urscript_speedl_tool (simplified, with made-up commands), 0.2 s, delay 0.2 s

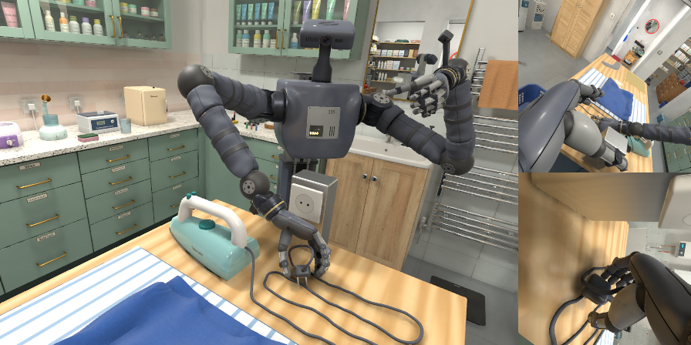R 121 435 541, 8 71 -70, 99 5 16, 55, tips 15 12 124, 21 82 125, 4 81 125, -13 82 121, -27 84 109. L 354 64 747, -93 37 -5, -6 -3 100, 96, tips 15 12 123, 21 -106 124, 4 -106 125, -13 -107 122, -28 -104 102. Camera 468, 2 36 93, 100 -6 0

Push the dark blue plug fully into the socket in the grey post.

right: speedl(in_tool([0.039, 0.004, -0.010, 0.02, 0.39, 0.05]), a=5)
right: rq_move(110)
right: set_thumb([0.000, 0.000, 0.000])
right: set_index([0.000, 0.000, 0.000])
right: set_middle([0.000, 0.000, 0.000])
right: set_ring([0.000, 0.000, 0.000])
right: set_little([0.000, 0.000, 0.000])
left: speedl(in_tool([0.000, 0.000, 0.000, 0.00, 0.00, 0.00]), a=5)
left: rq_move(0)
left: set_thumb([0.000, 0.000, 0.000])
left: set_index([0.000, 0.000, 0.000])
left: set_middle([0.000, 0.000, 0.000])
left: set_ring([0.000, 0.000, 0.000])
left: set_little([0.000, 0.000, 0.000])
